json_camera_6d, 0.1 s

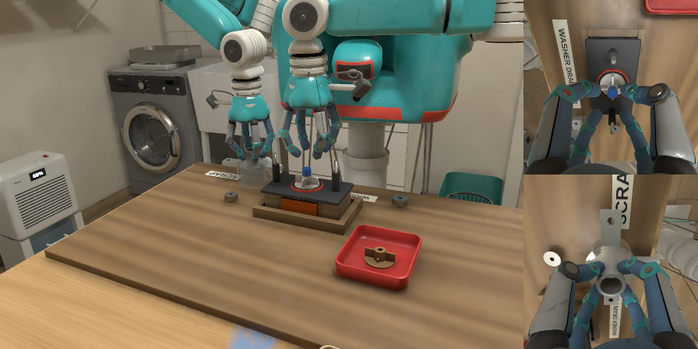R -21 -44 894, 6 92 38, 95 -17 25, 25, tips 0 -18 123, 19 0 123, 0 20 123, -19 0 123. L 85 -46 729, 7 92 39, 28 35 -89, 36, tips 0 24 123, 24 0 123, 0 -25 123, -25 0 123. Base. Camera 383, -7 -92 -38
{"right": {"position": [-0.021, -0.044, 0.894], "rotation": [-0.291, -0.352, 0.890, 0.955, -0.168, 0.246], "gripper": 0.025, "thumb": [0.000, -0.018, 0.123], "index": [0.019, 0.000, 0.123], "middle": [0.000, 0.020, 0.123], "ring": [-0.019, 0.000, 0.123]}, "left": {"position": [0.085, -0.046, 0.729], "rotation": [0.957, -0.175, 0.233, 0.282, 0.355, -0.891], "gripper": 0.036, "thumb": [0.000, 0.024, 0.123], "index": [0.024, 0.000, 0.123], "middle": [0.000, -0.025, 0.123], "ring": [-0.025, 0.000, 0.123]}, "base": [0.000, 0.000, 0.000]}

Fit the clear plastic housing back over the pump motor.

{"right": {"position": [-0.019, -0.064, 0.881], "rotation": [-0.291, -0.350, 0.890, 0.955, -0.167, 0.246], "gripper": 0.010, "thumb": [0.000, -0.006, 0.117], "index": [0.001, 0.000, 0.115], "middle": [0.000, 0.002, 0.115], "ring": [-0.005, 0.000, 0.116]}, "left": {"position": [0.113, -0.058, 0.726], "rotation": [0.937, -0.197, 0.287, 0.340, 0.344, -0.875], "gripper": 0.036, "thumb": [0.000, 0.025, 0.123], "index": [0.025, 0.000, 0.123], "middle": [0.000, -0.024, 0.123], "ring": [-0.025, 0.000, 0.123]}, "base": [0.000, 0.000, 0.000]}
